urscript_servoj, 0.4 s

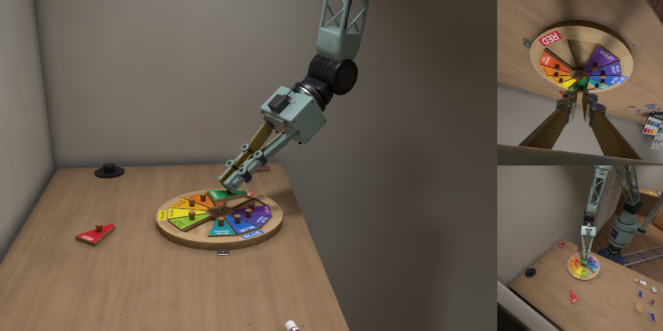R joints -12 42 130 -62 -48 7, 694 371 97, 29 74 -61, -94 34 -3, 13. Torso joints 143. Base. Camera -56 1311 577, 56 -75 -35, -80 -60 0
servoj([-0.2097, 0.7355, 2.2657, -1.0898, -0.8462, 0.1230])
rq_move(237)
set_torso([0.143])
set_base([0.000, 0.000, 0.0000])

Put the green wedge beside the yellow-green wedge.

servoj([-0.2025, 0.7937, 2.0666, -1.5404, -0.9028, 0.3268])
rq_move(254)
